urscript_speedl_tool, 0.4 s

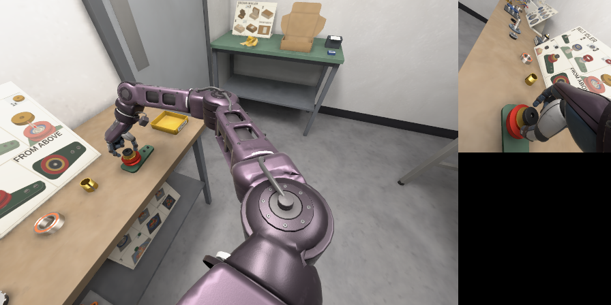R -348 413 380, 0 100 0, -85 0 -53, 25, tips 13 14 105, 13 67 105, 5 37 62, -8 34 55, -17 33 50. Base. Camera 481, 0 74 67, 100 0 0

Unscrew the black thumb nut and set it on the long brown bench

speedl(in_tool([0.000, 0.000, 0.000, 0.00, 0.00, 0.00]), a=5)
rq_move(204)
set_thumb([0.000, 0.011, 0.000])
set_index([0.000, -0.017, -0.001])
set_middle([0.000, 0.000, 0.000])
set_ring([0.000, 0.000, 0.000])
set_little([0.000, 0.000, 0.000])
set_base([0.000, 0.000, 0.000])
